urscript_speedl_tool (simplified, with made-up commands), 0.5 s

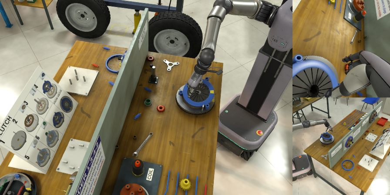R 252 1083 929, 15 97 20, -70 24 -67, 61, tips 12 -11 103, 13 89 104, 5 37 63, -8 34 55. Base. Camera 1244, 0 78 63, 100 0 0

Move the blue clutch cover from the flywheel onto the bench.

speedl(in_tool([0.003, 0.019, 0.032, 0.07, 0.00, -0.20]), a=5)
rq_move(61)
set_thumb([0.000, 0.000, 0.000])
set_index([0.000, 0.000, 0.000])
set_middle([0.000, 0.000, 0.000])
set_ring([0.000, 0.000, 0.000])
set_base([0.000, 0.000, 0.000])
